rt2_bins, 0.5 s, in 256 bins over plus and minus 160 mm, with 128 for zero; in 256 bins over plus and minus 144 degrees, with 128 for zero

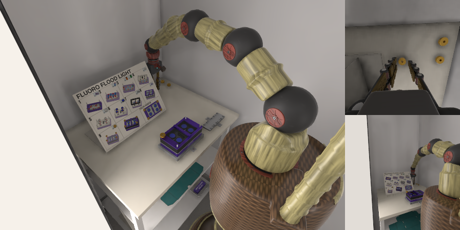R 683 -457 46, 0 1 -100, -33 -95 0, 36. Base. Camera 166 514 775, 29 -70 -66, -93 -38 0

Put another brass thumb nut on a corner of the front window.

0 128 129 115 128 128 128 185 128 128 128
